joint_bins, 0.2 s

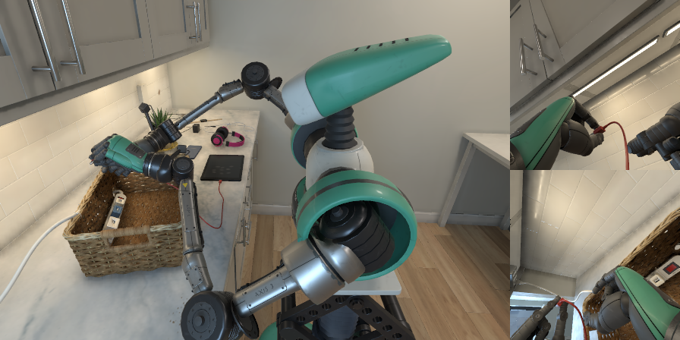R joints -45 147 31 88 58 30 169, 621 -50 1138, -4 100 -1, 90 3 -43, 21, tips 15 21 125, 15 72 126, 6 44 75, -10 41 66, -21 39 60. L joints 58 16 -52 108 -36 -68 67, 621 8 1189, 92 -2 -39, -39 -9 -92, 0, tips 15 -37 124, 16 -53 126, 7 -45 63, -10 -43 56, -22 -42 51. Torso joints 258. Base. Camera 182 604 1494, 7 -88 -47, -100 -8 1

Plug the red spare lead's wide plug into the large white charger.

122 126 140 125 117 121 136 57 128 128 128 128 128 128 128 128 128 128 128 128 128 128 128 126 124 126 122 118 126 137 0 128 128 128 128 128 128 128 128 128 128 128 128 128 128 128 129 128 128 128
